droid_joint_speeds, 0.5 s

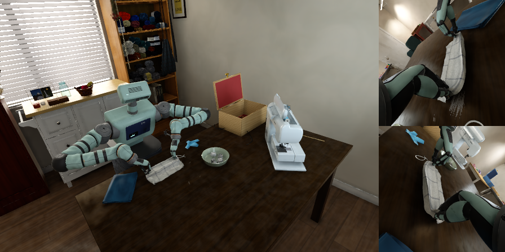R joints 81 83 -59 139 87 -61 47, 454 -135 50, 0 0 -100, 61 79 0, 0, tips 14 39 104, 16 50 105, 5 42 105. L joints 81 65 -54 138 83 -83 70, 457 74 51, 0 0 -100, -69 72 0, 0, tips 13 -34 105, 17 -43 106, 4 -42 105. Torso joints 78. Base. Camera 1388 -509 845, -70 54 -47, 65 76 -8

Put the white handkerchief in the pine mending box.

[-0.17, 0.14, 0.00, 0.10, -0.08, 0.18, -0.21, 1.00, 0.000, 0.000, 0.000, 0.000, 0.000, 0.000, 0.000, 0.000, 0.000, -0.06, -0.11, -0.09, 0.07, -0.16, -0.06, 0.10, 1.00, 0.000, 0.000, 0.000, 0.000, 0.000, 0.000, 0.000, 0.000, 0.000, 0.000, 0.000, 0.000, 0.000]
